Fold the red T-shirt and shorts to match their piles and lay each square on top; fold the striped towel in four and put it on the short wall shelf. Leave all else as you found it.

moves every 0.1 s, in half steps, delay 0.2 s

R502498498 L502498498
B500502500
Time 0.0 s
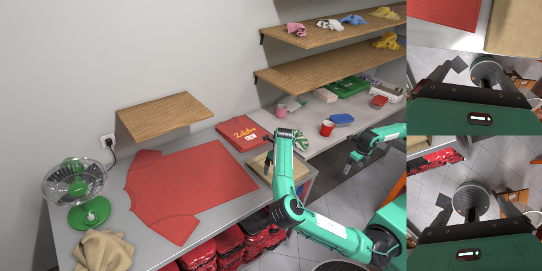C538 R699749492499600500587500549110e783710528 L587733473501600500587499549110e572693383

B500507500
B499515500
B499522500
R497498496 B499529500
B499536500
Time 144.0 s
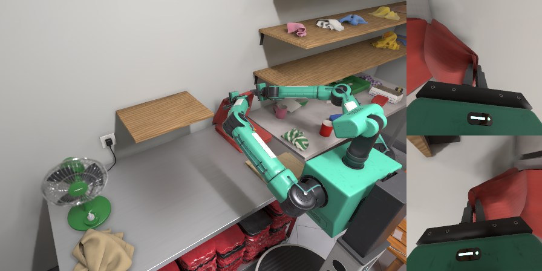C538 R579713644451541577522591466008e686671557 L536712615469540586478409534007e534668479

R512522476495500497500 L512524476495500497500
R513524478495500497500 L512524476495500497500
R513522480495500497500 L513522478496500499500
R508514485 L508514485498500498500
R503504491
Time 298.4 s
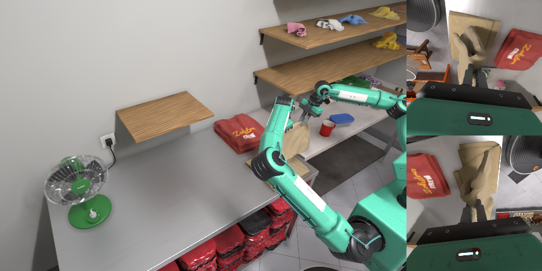C538 R626702535469595496553514417011e730661509 L592703513515595526447486583008e557660411

R462500565509500505500 L458500564509500507500
R462500563509500505500 L459500561509500507500
R461498561509502507500 L461500559509498505500
R463500559511502506500 L461498559509498507500
R464502554511500506500 L463500557509500507500
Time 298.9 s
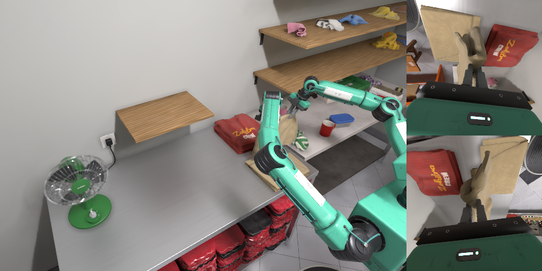C538 R615702553465594502553522418011e715667510 L581703531512594533448478582008e562665423

R471504545509500505500 L471504545509500507500
R479506534507500505500 L477508532509500505500
R485512523507500505500 L483512523507500505500
R489516518509500505500 L489514518507500505500
R496510511 L495510509
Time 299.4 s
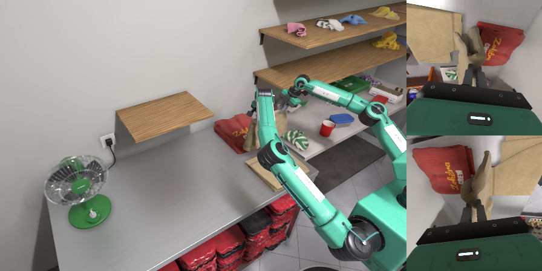C538 R607704565462592508552529419011e705672510 L572705543508592538448471581008e566669430

R500502502
L501496496
hold
hold
R504512497 L502512498502500502500
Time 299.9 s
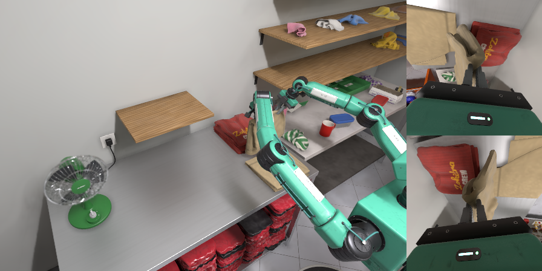C538 R605706568460591511551533421011e704674510 L571707546506591541449468580008e566671431

R503524495502500502500 L501524496
R505532493505500503500 L503530493504500501500e489508494
R507530491505500503500e521504507 L504530489505500503500
R512530484505502503500 L511530482507500503500
R515530477507502503500 L515532477507500503500
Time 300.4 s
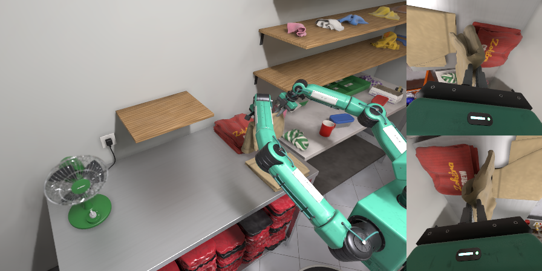C538 R606712568459590513551535421011e709674512 L571713546505590543449465579008e563672428

R518532475507500505500 L514532473507500503500
R518532475507498505500 L516532473507500505500
R520530472507500505500 L518530473507500505500
R521530470507500505500 L518530471507500505500
R521530468507500505500 L519530467507500505500
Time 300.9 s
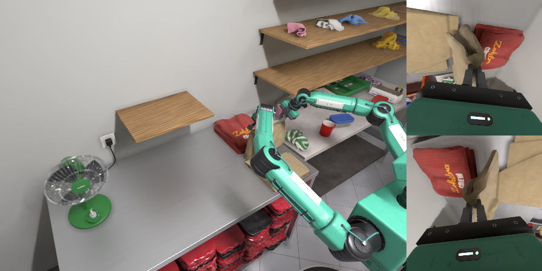C538 R609720563456588518549540423011e718673514 L574721541502588547450460577008e558671423

R521530468507500505500 L519530467509500505500
R521528468509500505500 L521528466509500505500e491490479
R523526466509500505500 L521526464507502505500e495488481
R525524466507500505500 L521524464507500505500
R525522466507500505500e521486494 L521522464507500505500
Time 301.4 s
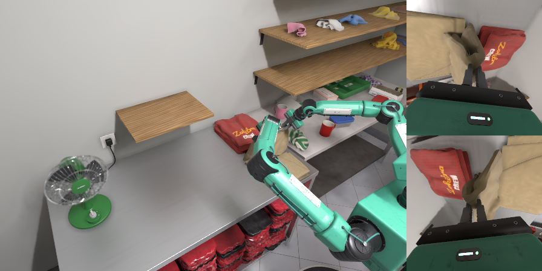C538 R614730554451584524547549426011e731671514 L580731532498584554453451573008e554668414

R525522466509500505500 L522520462509500505500
R523518466509500505500 L521518464509500505500
R515510477 L514510475505500503500
hold
R502500500
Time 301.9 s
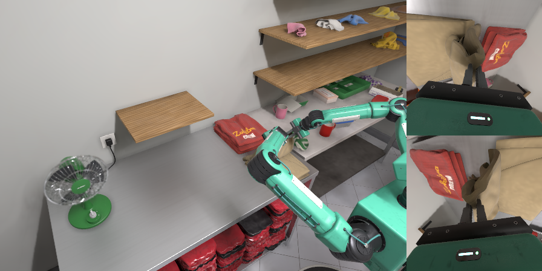C538 R620736545447579530545556430011e737666512 L585737523495580560455444570008e553664409

hold
R502496498502500500500
hold
hold
hold
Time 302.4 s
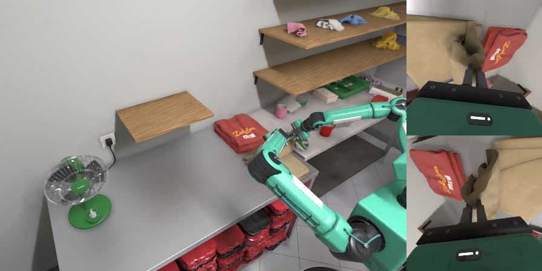C538 R620736545447580530545556430011e737666512 L586737523494580560455444570008e553664409

hold
R514506484504500501500 L509506482505500503500e491510495
R523512468507500503500e520502501 L521512464507500505500e482518489
R526514459507500505500e527512506 L523514458509500505500
R526516461507502505500e525514506 L524516460507500505500
